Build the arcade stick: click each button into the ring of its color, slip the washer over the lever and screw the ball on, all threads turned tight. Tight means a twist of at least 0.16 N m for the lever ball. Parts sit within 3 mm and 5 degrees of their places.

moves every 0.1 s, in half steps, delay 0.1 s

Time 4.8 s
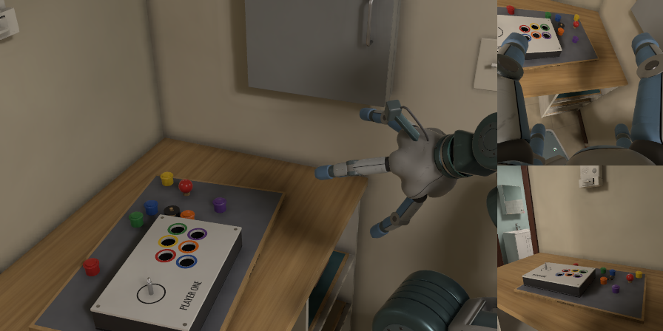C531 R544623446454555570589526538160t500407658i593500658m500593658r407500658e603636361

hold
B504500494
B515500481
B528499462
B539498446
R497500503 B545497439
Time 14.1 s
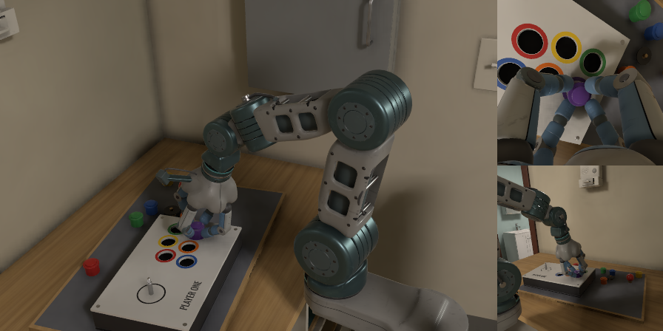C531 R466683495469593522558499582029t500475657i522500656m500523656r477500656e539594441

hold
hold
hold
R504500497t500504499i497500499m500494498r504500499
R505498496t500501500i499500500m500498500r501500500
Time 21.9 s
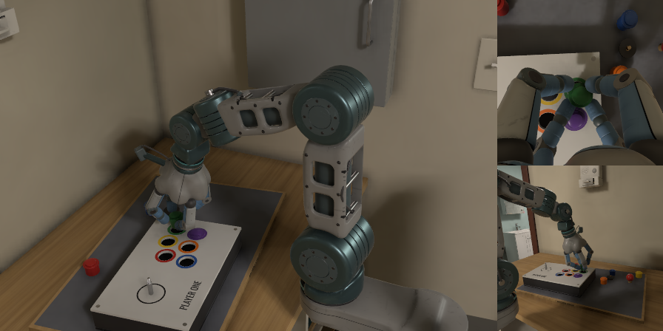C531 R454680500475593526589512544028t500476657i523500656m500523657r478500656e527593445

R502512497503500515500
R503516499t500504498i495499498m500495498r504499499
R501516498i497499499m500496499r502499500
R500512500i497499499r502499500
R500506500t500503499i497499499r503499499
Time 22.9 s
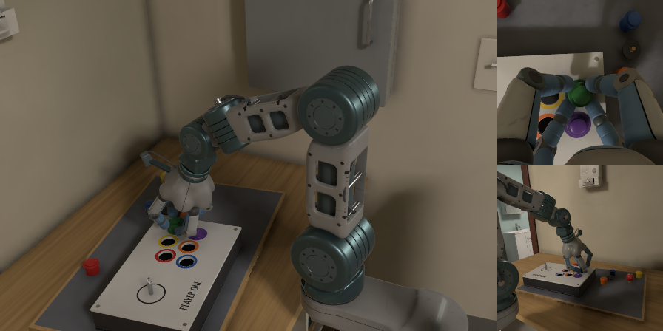C531 R454683500469591527588517544028t500476657i523500657m500523657r478500656e529593445

R505498496502498501500t500498500i503500500m500503500r498500500
R506498494t500496500i504500500m500505500r495500500
R505496496500500500500t500492500i508500500m500508500r489500500
R501490498r488500501
R498486503t500510501i490500501m500489501r508500502
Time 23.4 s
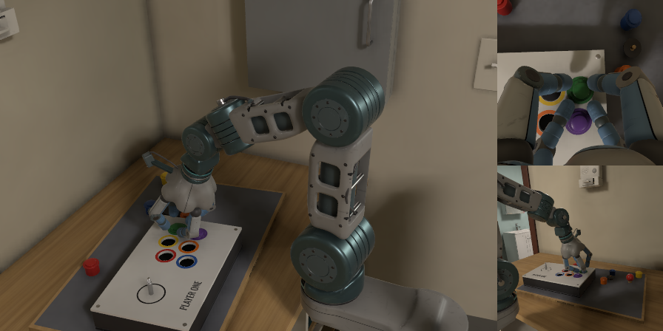C531 R456682499468591527588517545041t500470657i529500657m500530657r472500656e530593443

R493486508t500511501i489500501m500489501r510500501
R491492511t500512500i488500500m500488500r512500500
R491498511t500507499i493500499m500493499r507500499
R493504508t500508496i488500494m500488494r512500494
R498508503t500505500i495500500m500495500r505500500
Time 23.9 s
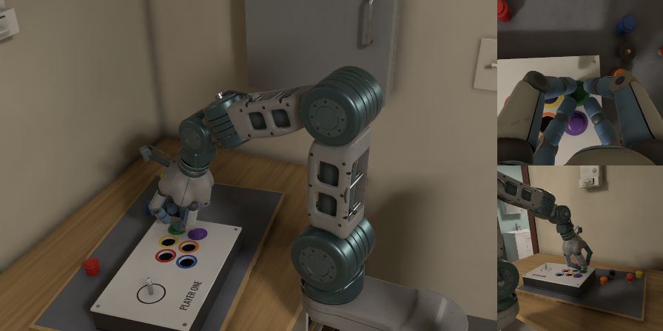C531 R454680501468591527588517545017t500482657i518500657m500518657r481500657e529593445

R500514500t500503501i497500501m500496501r503500501
R500520500t500501502
R500524500t500503499i496500498m500496498r503500499
R500532500t500512493i482500490m500482490r515500492
R498534499t500517490i474500484m500476485r522500486
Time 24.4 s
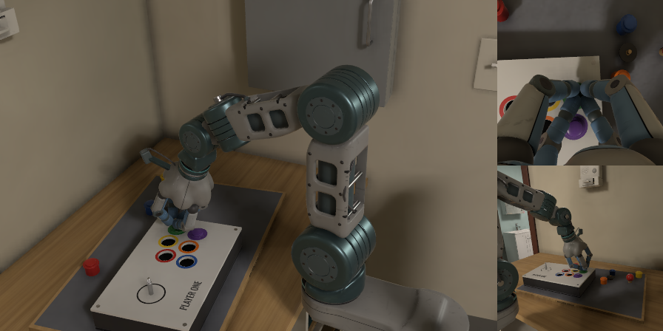C531 R454683501468590528588517545005t500487657i512500657m500511656r490500655e528593445

Rt500511494i484500491m500485492r513500493
R493530496t500503498i494500497m500495498r503500499
Rt500499500i500500499m500501501r498500501
R494528494i500500499r497500501
R494524494i500500499m500502502r497500502
R494502494t500495501i504500501m500507503r491500503
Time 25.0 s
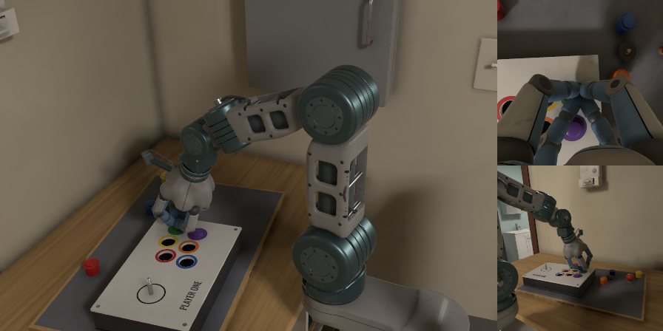C531 R454683501468590529588517544004t500487656i512500656m500510654r491500653e528593445

R488478493t500486502i514500502m500517504r481500505
R461464483498494499500t500481501i520500502m500523503r476500504
R433462472499490497500t500484501r481500502
R409482463500488496500t500491500i511500500
R397498459500486496500m500504500r496500500
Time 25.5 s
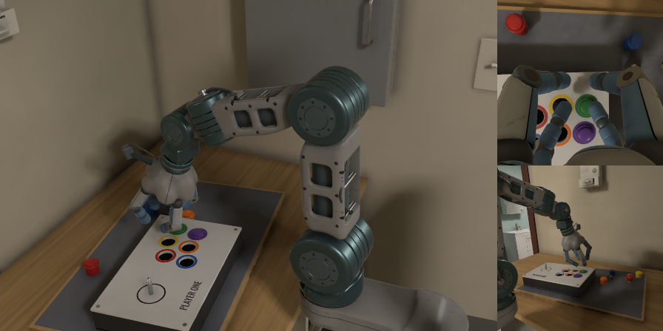C531 R441677496469592525585515550046t500468658i531500658m500533658r467500658e521594445

R395508455500486496500r499500500
R396516456500486496500m500499500
R402526459500484496500
R413534463502484497500r501500500
R439540473502486497500t500501500i499500500m500499500
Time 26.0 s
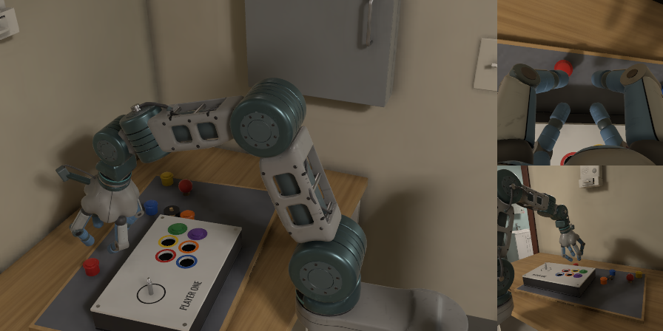C531 R415682485471593521579511561047t500467658i533500658m500533658r466500658e499600446

R465538485501490498500
R484524496500494500500
hold
hold
R502498501500500500500
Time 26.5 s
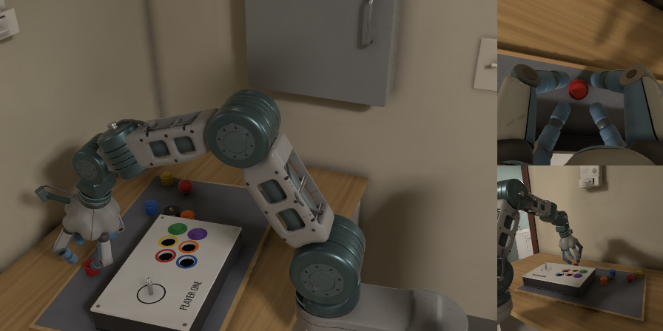C531 R411687483471593520576510565046t500468658i532500657m500533658r467500658e494603447

hold
hold
R501522503
R500542504
R500544504
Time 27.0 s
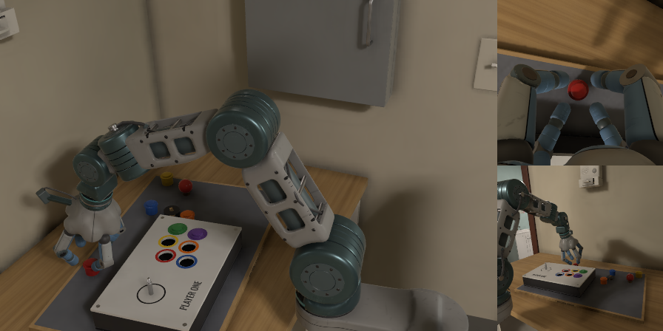C531 R411690483471594520576509565046t500468658i532500657m500533658r467500658e493603447

R499530502
R502516501
hold
hold
Rt500507500i494500500m500494500r506500500
Rt500513500i488500500m500488500r512500500
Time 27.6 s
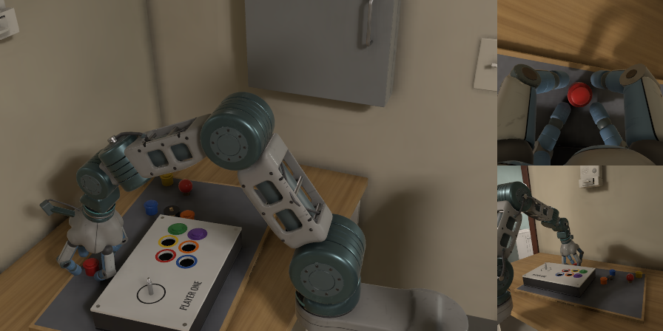C531 R411696484471594520576509565046t500468658i532500657m500533658r467500657e491604448

Ri488500500m500488500r512500500
Rt500503499i495500499m500495499r505500499
Rt500505497i493500497m500491496r507500497
Rt500506496i492500495m500490494r507500495
Rt500506497m500490495r507500496
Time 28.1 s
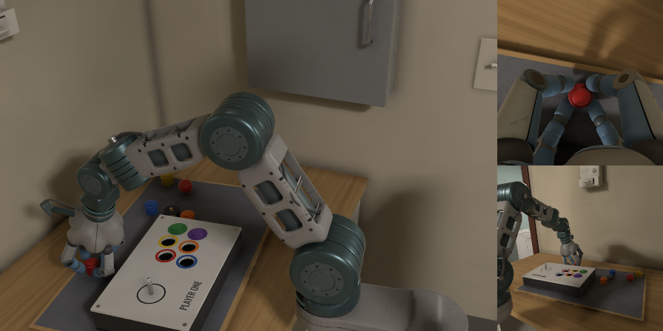C531 R411696484471594520576509565029t500477657i524500658m500525658r477500657e491604448

Rt500504498i494500497m500493497r505500498
Rt500503499i496500498m500494498r503500499
hold
hold
R502476501500498500500
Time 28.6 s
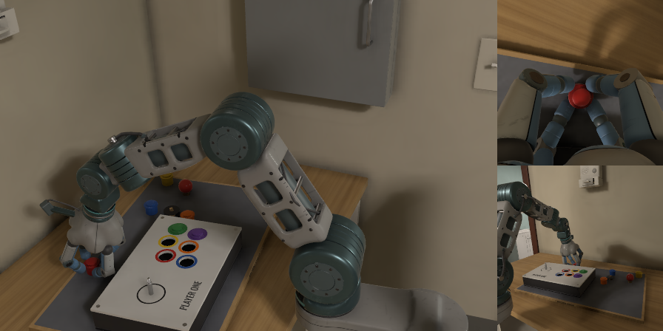C531 R411696484471594520576509565029t500477657i524500657m500525657r476500657e491604448

R507450499500494500500
R523426499500492500500
R541416496500492500500
R566422493500492500500
R586440489500490500500t500504498i494500498m500492497r505500498
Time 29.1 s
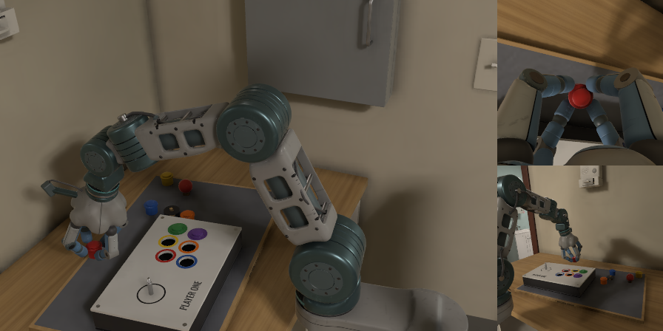C531 R417680483469593519572510569029t500477657i524500657m500525657r476500657e504598446

R599466487498490499500t500505497i493500497m500491496
R604486487498490499500r506500498
R603506488499490497500t500505498e595490486
R594518488499492497500
R571528492498492499500
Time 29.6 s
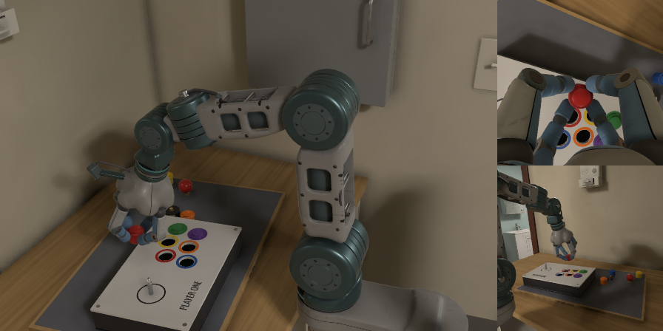C531 R442674480468593516565510575028t500477657i524500657m500525657r477500657e529593441

R545530493498494499500
R521522496t500503499i496500499m500494498r503500499
R507512499
hold
Rm500493497
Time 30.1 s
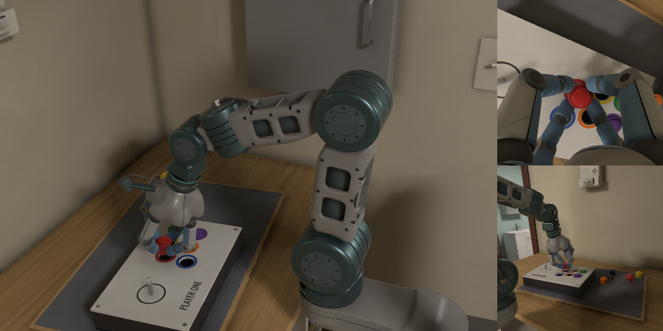C531 R450680478467593515563510577029t500477657i524500657m500525657r477500657e533594440

hold
hold
R501506498
R502512497
R502516497
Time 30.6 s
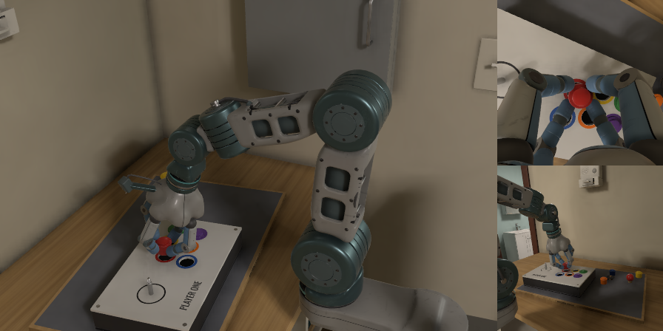C531 R450680478467593514563510577029t500477657i524500657m500525657r477500657e533594440

R501516498
R500512500
hold
R500502500500498500500i495499498m501493497r503499499
Rt500504498i493499497m501492496r504499498
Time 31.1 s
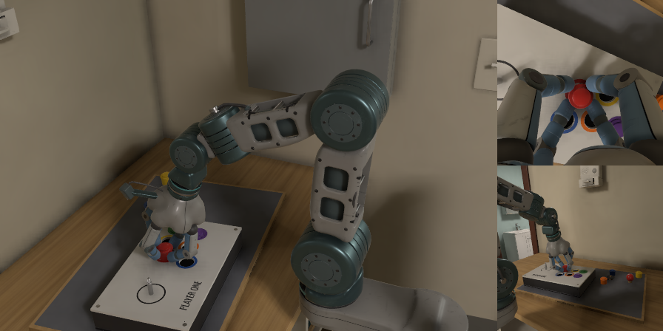C531 R451683478467593514563510577029t500477657i524500657m500525657r477500657e532594441

Rt500505498i492499497m501491496r505499498
R500500500t500502499i496500498m500496498r502500499
R503500499t500500501i501500500m500500501r500500501
R506500497t500498500i503500500m500502500r498500500
R509498496t500496500i504500500m500504500r495500500
